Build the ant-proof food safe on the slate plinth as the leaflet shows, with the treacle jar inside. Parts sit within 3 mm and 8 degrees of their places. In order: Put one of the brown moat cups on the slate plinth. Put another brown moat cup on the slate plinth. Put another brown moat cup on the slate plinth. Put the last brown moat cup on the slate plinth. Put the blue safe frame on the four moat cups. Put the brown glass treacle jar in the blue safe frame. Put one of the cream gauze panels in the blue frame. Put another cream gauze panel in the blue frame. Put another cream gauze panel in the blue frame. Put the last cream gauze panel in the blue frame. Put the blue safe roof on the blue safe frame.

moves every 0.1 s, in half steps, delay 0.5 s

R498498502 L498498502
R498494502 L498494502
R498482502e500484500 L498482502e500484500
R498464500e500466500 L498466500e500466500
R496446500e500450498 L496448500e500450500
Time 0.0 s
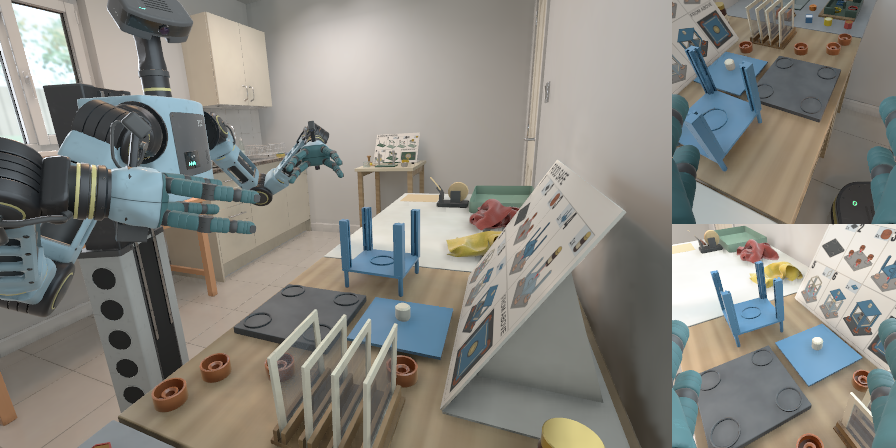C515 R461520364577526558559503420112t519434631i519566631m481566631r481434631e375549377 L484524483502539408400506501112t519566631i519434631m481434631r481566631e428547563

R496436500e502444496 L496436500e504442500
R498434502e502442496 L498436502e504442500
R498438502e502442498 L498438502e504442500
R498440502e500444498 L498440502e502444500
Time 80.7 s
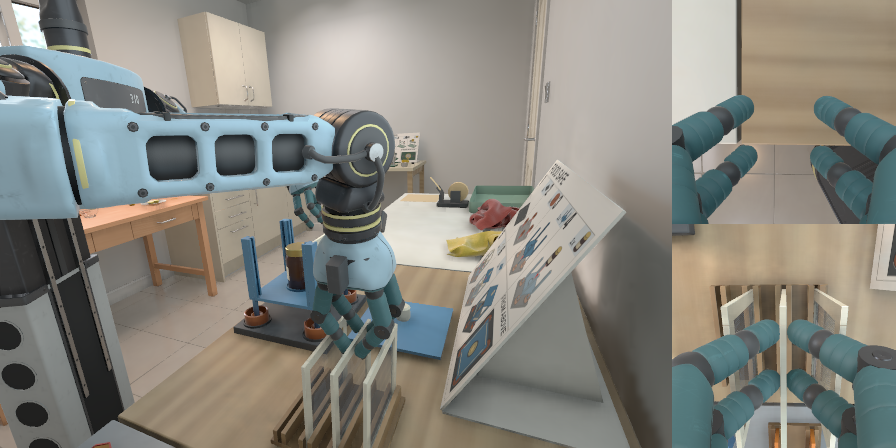C515 R502557340502599514591504458003t519491631i519510631m481508632r481490631e433497298 L486553467537592484458501409036t519526631i519474631m481474631r481526631e414506532

hold
R498490500
R498476500
R498450500e500480496
R498420500
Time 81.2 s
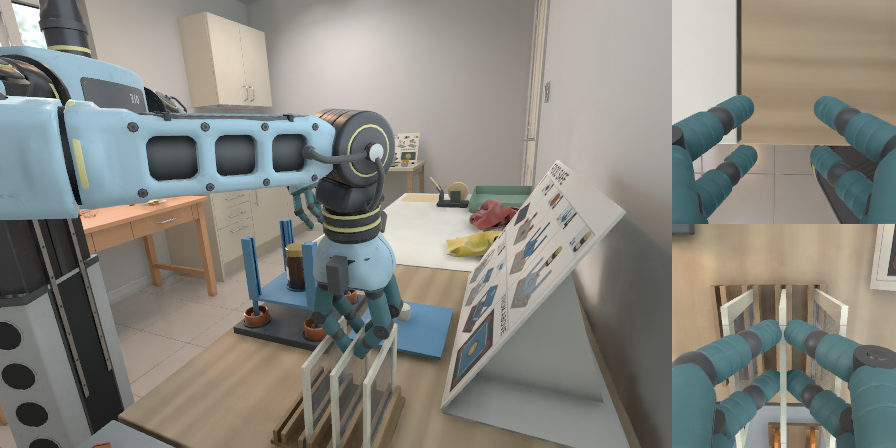C515 R502557340502599514591504458000t519493630i519507630m481507631r481492630e433497298 L486553467536592484458501409036t519526631i519474631m481474631r481526631e414506532

R498392500
R496372500
R497364508500496500500
R495368520500490500500
R495380540500480500500
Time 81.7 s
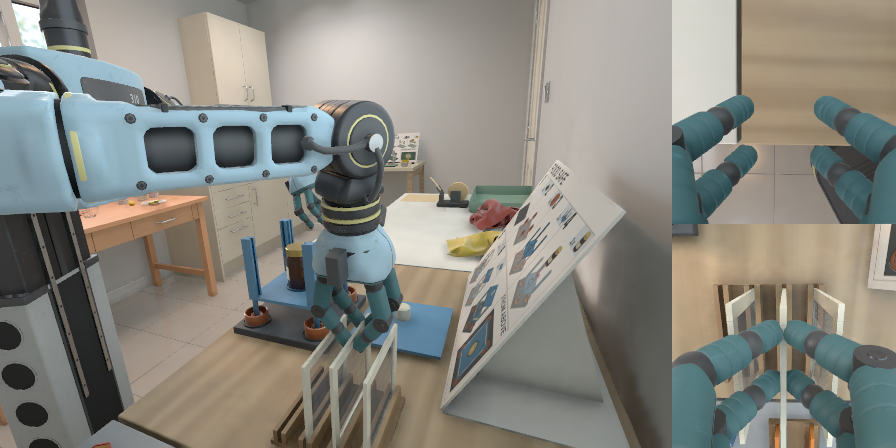C515 R502554340502599514591504458000t519493630i519507630m481507631r481492630e433496298 L486553467536592484458501409036t519526631i519474631m481474631r481526631e414506532

R492396565500468500500
R487416585500460500500e551472539
R486434597500454500500e553476545
R484448601502452498500
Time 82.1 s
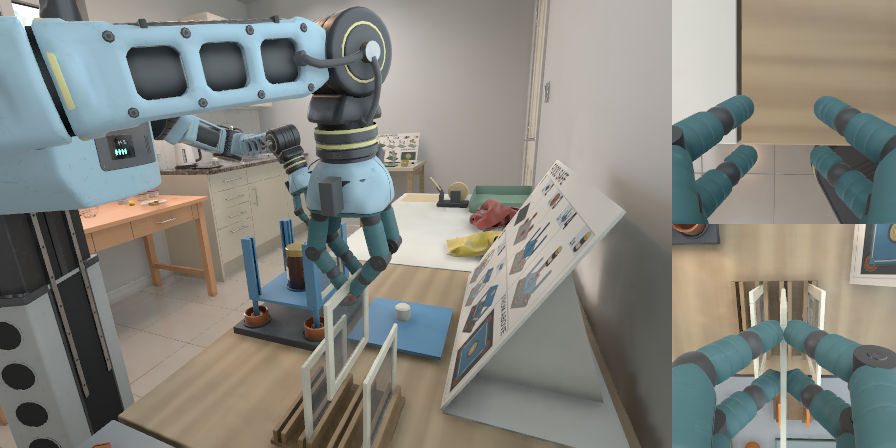C515 R502535340502599514591504458000t519493630i519507630m481507631r481492630e434491297 L486553467537592484458501409036t519526631i519474631m481474631r481526631e414506532

R482460601502450498500
R482468599502450498500e545476551 Le502502498
R480474599502450500500e543474553
R480478599502450500500e540470554
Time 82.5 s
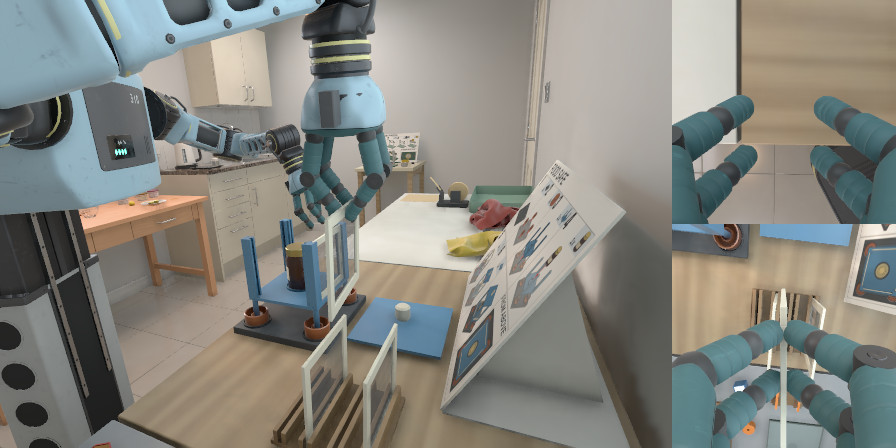C515 R501517349500599514596504472000t519493630i519507630m481507631r481492630e440487302 L486553467536592484458501409036t519526631i519474631m481474631r481526631e414506532

R478482598502450500500e538468556
R478486596500450498500e534474556
R476490596500450498500e534478562
R476492596502452498500
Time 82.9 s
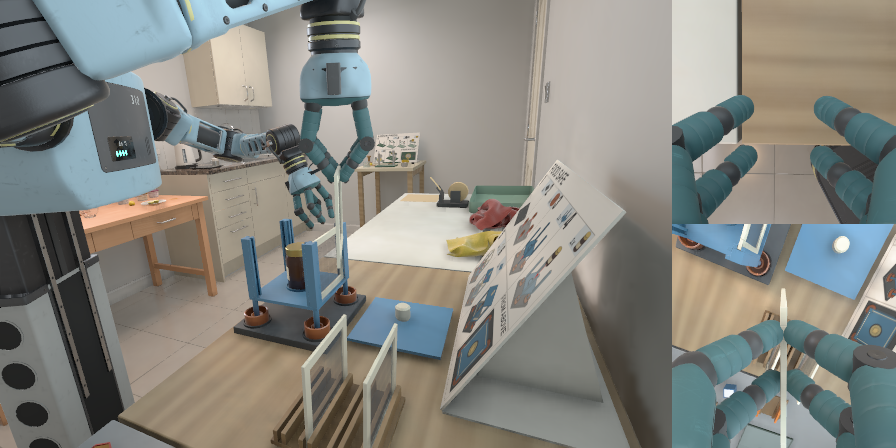C515 R499510366497599514600503500000t519493630i519507630m481507631r481492630e448483310 L486553467536592484458501409036t519526631i519474631m481474631r481526631e414506532

R476494594502452498500e528478564
R474496592502452498500e526474568
R474498592502450498500
R474500590502450498500
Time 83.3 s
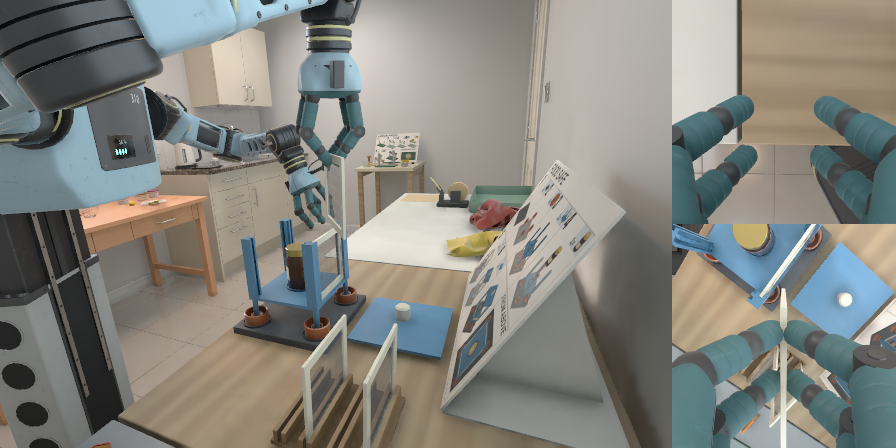C515 R496507382494599513596503528000t519493630i519507630m481507631r481492630e454478318 L486553467537592484458501409036t519526631i519474631m481474631r481526631e414506532

R474504588502450498500
R471508586502450498500
R471510586502452498500
R473514580502454500500
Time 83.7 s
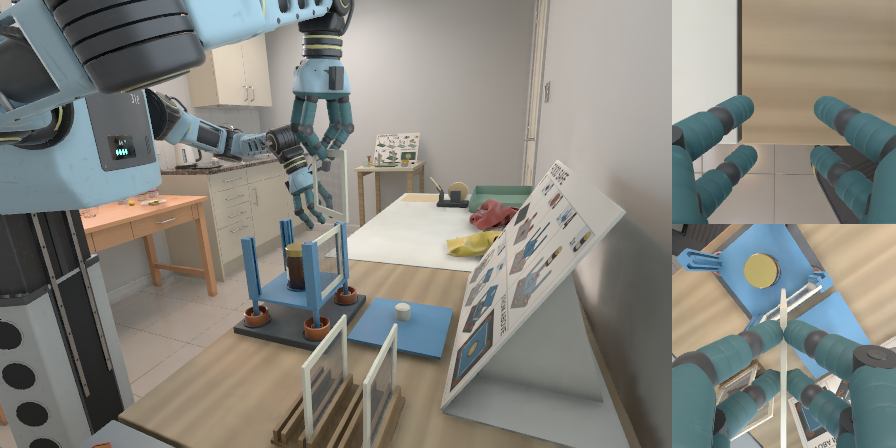C515 R492506397491599511585502553000t519493630i519507630m481507631r481492630e459475329 L486553467537592484458501409036t519526631i519474631m481474631r481526631e414506532

R475516572502458500500
R479520555502466498500
R486524537502476498500
R491520519
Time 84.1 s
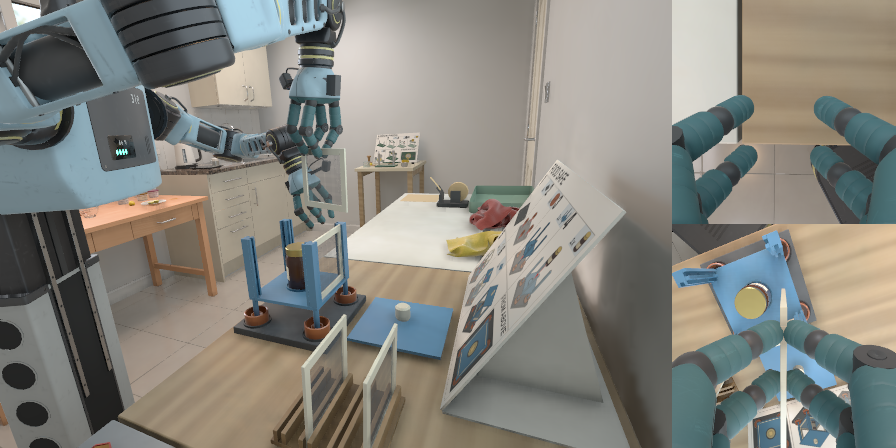C515 R488507412489599508566501575000t519493630i519507630m481507631r481492630e462474341 L486553467536592484458501409036t519526631i519474631m481474631r481526631e414506532

R494514506
hold
hold
hold
